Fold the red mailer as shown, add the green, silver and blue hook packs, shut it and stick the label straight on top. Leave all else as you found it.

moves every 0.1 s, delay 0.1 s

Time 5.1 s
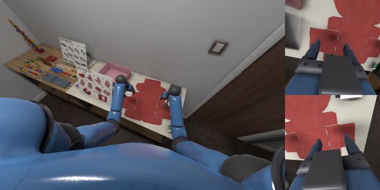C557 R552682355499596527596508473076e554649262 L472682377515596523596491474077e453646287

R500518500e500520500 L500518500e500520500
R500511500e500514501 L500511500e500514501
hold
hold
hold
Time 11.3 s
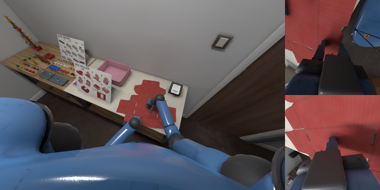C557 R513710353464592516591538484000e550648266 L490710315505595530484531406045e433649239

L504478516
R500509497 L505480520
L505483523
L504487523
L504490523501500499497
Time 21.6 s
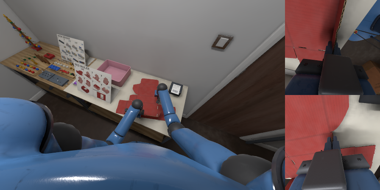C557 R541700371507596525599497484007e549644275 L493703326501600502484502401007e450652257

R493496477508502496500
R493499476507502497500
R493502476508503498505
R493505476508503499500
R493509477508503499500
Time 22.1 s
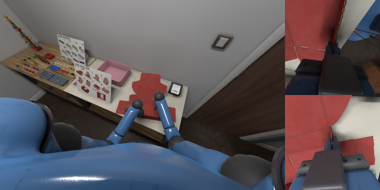C557 R539698360517589542597492476008e550650257 L493703326501600501484501401007e450652258

R493514478508503500500
R494517480508502501505
R496520483509501502500
R496521487509500502500 L501504502
R498519493
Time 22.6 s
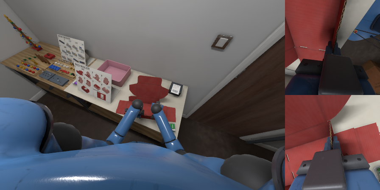C557 R537702352520581555595497469008e553652245 L493703326501600502484502401007e450652258

R498514499501498501500
R499509501
R500509501
hold
hold
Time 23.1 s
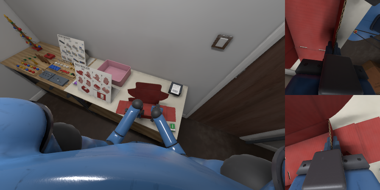C557 R536705349519579559595500470008e554652241 L493703327501600502484502401007e450652259

R500509502500500500490 L501504502500501500540
L501504502500501500540
L501504502500501500540
L500504503500500500539
L500501502500500500500
hold
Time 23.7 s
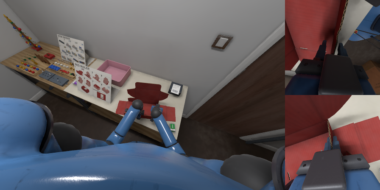C557 R536705349519579558595499469007e554652241 L493704326501600502484502401047e450652258

hold
hold
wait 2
L495500503499500499514
L488500506499500498500
L478500510498499496539
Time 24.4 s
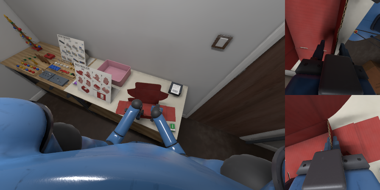C557 R536705349519579558595499469007e554652241 L491704327502600501483502401050e450652258

L469500514498499493500
L464500515498499492529
L462500513498500492500
L465500516498500493500
L470501521499500493500
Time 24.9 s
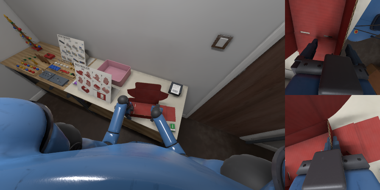C557 R536705349519579558595499469007e554652241 L473703334516599498485500401094e449652257

L482501528499500494500
L500501535499500496500
L518500531
L531500519500500501500
L535500508500499502500
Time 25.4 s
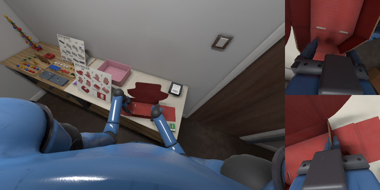C557 R536705349519579558595499469007e554652241 L472703348523597496484500401094e450651271

L528501500501499502500
L514501499
L497501502
L482501505499500499500
L472501506499500498500
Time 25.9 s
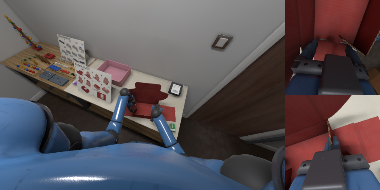C557 R536705349519579558595499469006e554652241 L478703350521598497485500401094e452651273

L467501507
L466501507499500498500
L468500510499500498500
L470501514
L480501520500500499500
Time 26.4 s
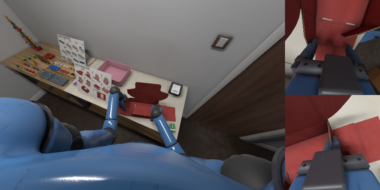C557 R536705349519579558595499469006e554652241 L462703354525597496485500401094e449650276

L495501528
L510500524
L523500507
L522501488
L509501475
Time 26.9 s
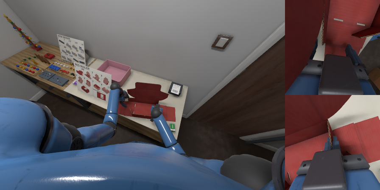C557 R536705349519579558595499470006e554652241 L465703361526597496485500401094e449648285

L504501471
L510501474
L521501481
L529501491500500502500
L534502497500500503500
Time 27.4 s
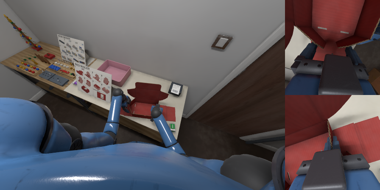C557 R536705349519579558595499470006e554652241 L474703348524597497485501401094e451651271

L535503499500500503500
L534504499500500503500
L535505497500500503500
L531505497500501503500
L523505499500500503500
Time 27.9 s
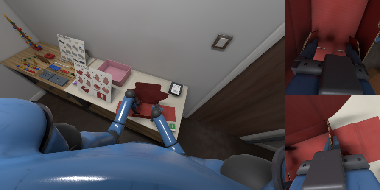C557 R536705349519579558595499470006e554652241 L491705346518598497485500401094e454651272

L513503500
L505502500500500500500
L501501501
hold
hold
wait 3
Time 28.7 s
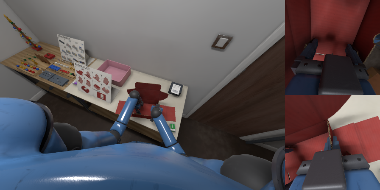C557 R536705349519579558595499469006e554652241 L496706345516599498485500401094e456650273

L500501503
hold
hold
hold
L489498502499498499497
L477496504497495497490
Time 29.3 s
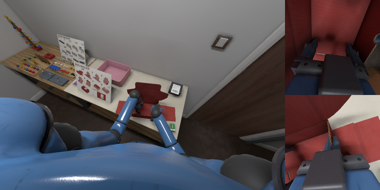C557 R536705349519579558595499469006e554652241 L494705346516599498486500401094e455651273

L465494505496492495500
L456492507495488494481
L453491507491480491500
L455491507487472488474
L461491507483464486500
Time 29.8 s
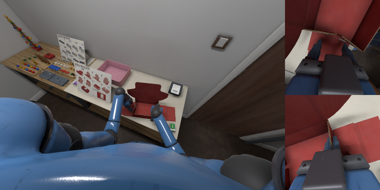C557 R536705349519579558595499470006e554652241 L473701348531595492512488401061e451651273

L467492507480459485467
L468494508479457485500
R500508501501499501500 L466497509480457485479
R501508501501499503500 L461501510481461486500
R501507501501500506500 L456506511483466488492
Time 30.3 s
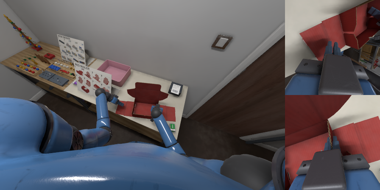C557 R536705349518579558595500470006e554652241 L453697352563578498566446448008e443649278

R501506501502500507500 L453510511486471491500
R501505501502500508500 L455511510489476493500
R501505501502500508500 L473507506494487496500
R501504501502500507500 L492503502498496499500
R502504500502500507500
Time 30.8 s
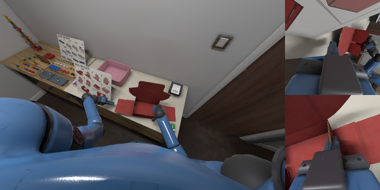C557 R537705349508580560595512470007e556652238 L433701356572569511570429491000e432646283

R501504500502500508500 L503500500
L510500499
R500504501 L519501498
L523500498
L522499498
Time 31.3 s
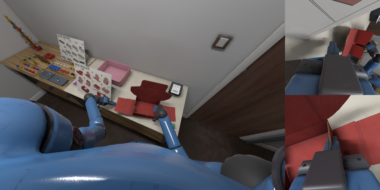C557 R537705349504580560594517470006e556652237 L439701356571569511570429491000e435647281

R499505501501500499500 L518493498
R499505501501500496500 L514486498
R498506501500500495500 L513484499
R498507501500500495500 L515484499
R498507501501500495500 L517486498
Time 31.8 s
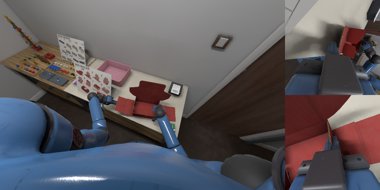C557 R537705349510580559595511470006e555652238 L448695354571569511570429491000e439649276

R499508501500500494500 L519489498
R499508501500500494500 L521493498
R499509501500500495500 L521494499500500501540
R499509501501500497500 L520493498501500507540
L517493497502500514540
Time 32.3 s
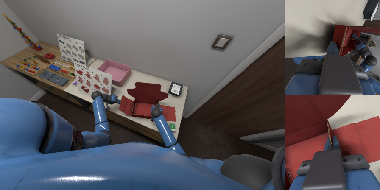C557 R536705349519579558595499470006e554652241 L459690353570571511572431490000e443651272

L513494496502500519540
L509495497502500521540
L508494497503500522540
L510491496503501521531
L516491496502501517500
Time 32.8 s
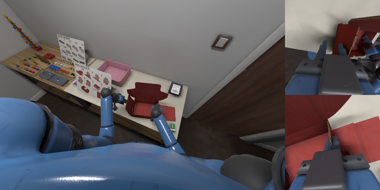C557 R536705349519579558596499471006e554652241 L465686350538591516592464487044e448652265

L519492497502500512500
L512496499501500506500
L504499500
L501500501499500500500
hold
